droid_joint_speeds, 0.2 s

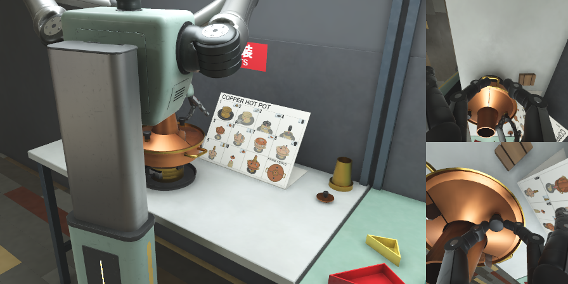R joints 111 -2 -120 100 -56 15 -119, 450 55 225, 0 0 -100, 66 -76 0, 23, tips 0 -22 144, 23 99 132, 0 18 146, -23 98 133. L joints 134 55 -134 119 -73 17 -50, 461 328 324, 1 0 -100, 96 -29 1, 21, tips 0 20 145, 23 -102 129, 0 -19 146, -23 -103 129. Torso joints 851. Base. Camera -834 -577 748, 85 33 -40, 37 -93 1

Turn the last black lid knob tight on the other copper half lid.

[-0.13, 0.08, 0.11, -0.03, -0.13, -0.09, 0.77, 0.94, 0.000, -0.008, 0.000, 0.000, -0.014, 0.011, 0.000, 0.006, 0.004, 0.000, -0.024, 0.018, 0.00, -0.01, 0.00, 0.00, 0.00, 0.00, 0.00, 0.83, 0.000, 0.000, 0.000, 0.000, 0.000, 0.000, 0.000, 0.000, 0.000, 0.000, 0.000, 0.000, 0.000, 0.000, 0.000, 0.00]
